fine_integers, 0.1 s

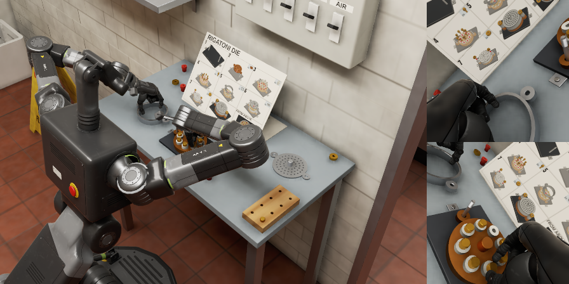R 417 -38 60, 2 1 -100, 87 50 2, 8, tips 15 30 124, 16 60 125, 7 45 63, -10 43 56, -22 42 51. L 433 234 46, 3 -1 -100, -97 25 -3, 40, tips 15 -9 125, 16 -84 126, 7 -44 74, -10 -40 66, -21 -39 59. Base. Camera -430 -1054 1245, 51 54 -67, 73 -68 0
41705,-3776,5987,15663,27110,245,765,1527,2957,12398,1584,5970,12526,683,4475,6304,-986,4295,5636,-2181,4203,5093,43261,23401,4599,-19110,24738,-383,3955,1527,-930,12462,1558,-8390,12559,652,-4379,7396,-963,-4019,6579,-2101,-3899,5932,0,0,0

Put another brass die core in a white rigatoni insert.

41618,-4097,8045,15650,27109,256,1647,1527,2197,12401,1483,6876,12530,683,4475,6454,-986,4245,5786,-2131,4103,5293,43239,23401,4619,-19109,24736,-386,3995,1525,-857,12455,1560,-8410,12559,666,-4374,7364,-966,-4023,6590,-2088,-3975,5851,-15,1,0
